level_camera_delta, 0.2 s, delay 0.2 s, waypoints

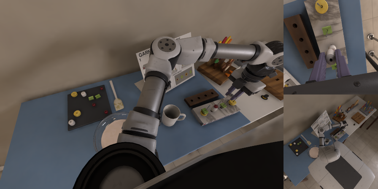R 429 443 339, -1 100 0, 34 0 -94, 20. Base. Head -22 52. Camera 606, 0 79 61, 100 0 0

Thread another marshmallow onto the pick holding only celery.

R520500509500501499498 B499500500
